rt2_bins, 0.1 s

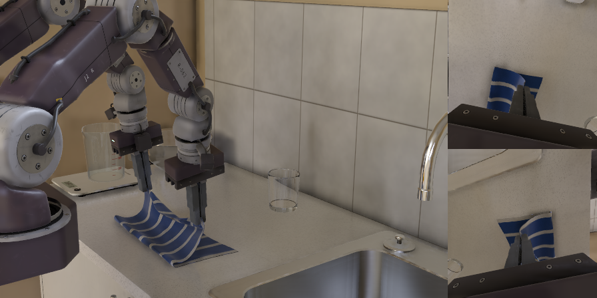R 497 29 88, 15 17 -97, -99 4 -15, 2. L 511 278 86, 15 0 -99, 99 -5 15, 2. Camera -185 -1023 575, 56 79 -26, 81 -58 0

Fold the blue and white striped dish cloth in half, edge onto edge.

0 130 128 129 128 128 128 255 129 128 129 128 128 128 255
